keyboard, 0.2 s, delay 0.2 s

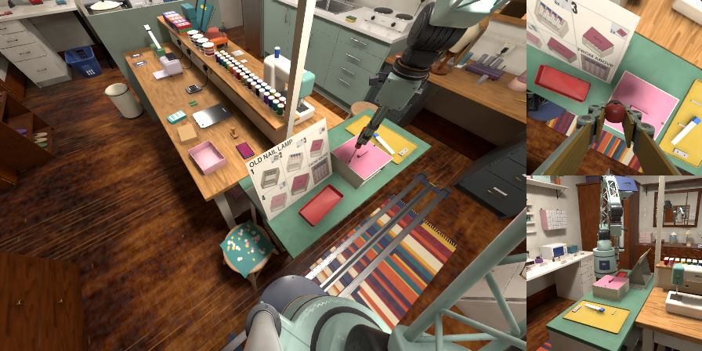R 405 490 511, 0 100 0, 57 0 82, 31. Base. Camera 1565, 0 83 55, 100 0 0

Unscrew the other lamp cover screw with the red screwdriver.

> d1 w1 e18 x31
